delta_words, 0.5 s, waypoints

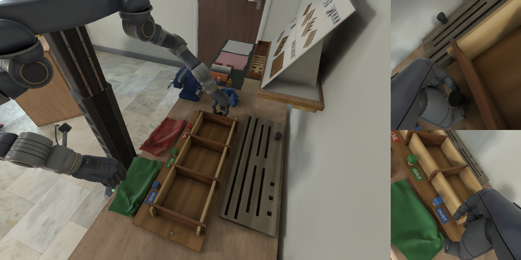R -252 558 297, 5 100 1, 98 -5 17, 22, tips 15 21 124, 15 73 126, 6 43 74, -10 41 66, -22 39 59. L 135 668 724, 1 100 -1, -94 1 35, 13, tips 16 -28 124, 15 -66 125, 7 -44 69, -9 -41 62, -22 -41 56. Base. Camera 720, 1 74 68, 100 -1 0

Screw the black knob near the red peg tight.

R right 0 open 1t500500500i500500500m500500500r500500500l500500500 L away 1 tipaway 0 close 13t493483497i508517496m500500500r500500500l500500499 B500500500
